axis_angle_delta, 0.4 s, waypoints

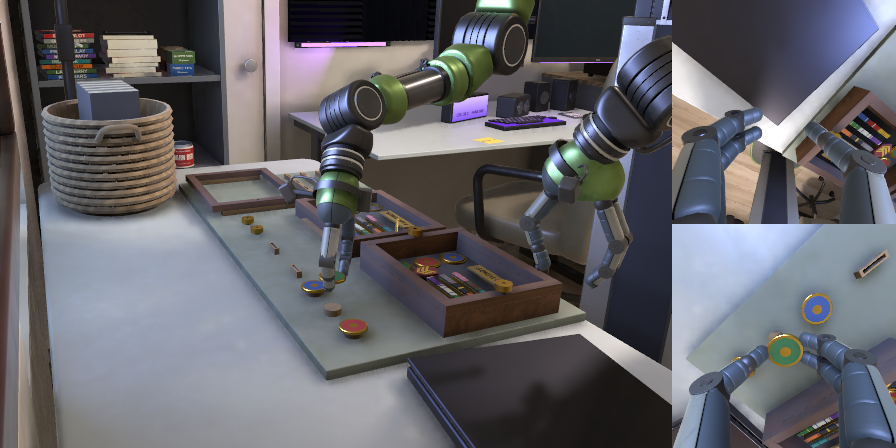R 651 -240 813, 2 -5 -100, -86 -51 1, 32, tips 0 -25 145, 12 25 147, -12 25 146. L 564 66 889, -1 0 -100, 8 -100 0, 47, tips 0 32 145, 12 -32 147, -12 -32 147. Base. Camera 1313 333 1196, -72 -61 -33, -66 75 2

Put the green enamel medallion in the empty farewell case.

right position: -7.4 -6.6 3.1; rotation: -0.94 -0.34 0.00 8.4; gripper: 1.8; thumb: 0.0 0.7 -0.2; index: 0.0 -0.8 -0.2; middle: 0.0 -0.7 -0.2
left position: 0.0 0.0 0.0; gripper: 4.7; thumb: 0.0 0.0 0.0; index: 0.0 0.0 0.1; middle: 0.0 0.0 0.1
base: 0.0 0.0 0.0
